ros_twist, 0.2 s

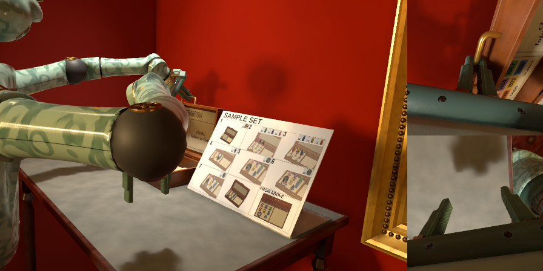R 383 -254 938, 0 0 -100, -100 -9 0, 79. L 832 298 1090, 82 8 -57, -57 -5 -82, 8. Base. Camera 86 -869 1200, 57 80 -19, 82 -57 5

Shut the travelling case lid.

right_twist: {linear: {x: 0.000, y: 0.000, z: 0.000}, angular: {x: 0.00, y: 0.00, z: 0.00}}
right_gripper: {position: 0.079}
left_twist: {linear: {x: -0.129, y: -0.012, z: 0.025}, angular: {x: -0.01, y: 0.19, z: -0.02}}
left_gripper: {position: 0.005}
cmd_vel: {linear: {x: 0.000, y: 0.000}, angular: {z: 0.00}}
